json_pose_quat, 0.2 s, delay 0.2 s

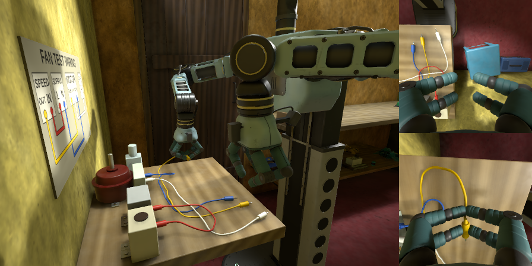R 374 -117 51, 1 -6 -100, -100 -5 0, 0, tips 19 -5 108, 19 6 109, -19 11 108, -19 -11 109. L 360 327 173, -7 0 -100, 1 100 0, 22, tips 19 19 109, 19 -19 109, -19 -19 109, -19 20 109. Base. Camera 576 640 376, -31 -91 -27, -94 33 -2
{"right": {"position": [0.374, -0.117, 0.051], "rotation": [0.021, 0.724, -0.689, 0.024], "gripper": 0.000, "thumb": [0.019, -0.005, 0.108], "index": [0.019, 0.006, 0.109], "middle": [-0.019, 0.011, 0.108], "ring": [-0.019, -0.011, 0.109]}, "left": {"position": [0.360, 0.327, 0.173], "rotation": [0.033, -0.003, -0.999, 0.001], "gripper": 0.022, "thumb": [0.019, 0.019, 0.109], "index": [0.019, -0.019, 0.109], "middle": [-0.019, -0.019, 0.109], "ring": [-0.019, 0.020, 0.109]}, "base": [0.000, 0.000, 0.000]}

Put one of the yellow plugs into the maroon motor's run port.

{"right": {"position": [0.402, -0.065, 0.047], "rotation": [0.025, 0.411, -0.911, 0.012], "thumb": [0.019, 0.005, 0.098], "index": [0.019, -0.011, 0.092], "middle": [-0.019, -0.007, 0.093], "ring": [-0.019, 0.007, 0.093]}, "left": {"middle": [-0.019, -0.020, 0.109]}}
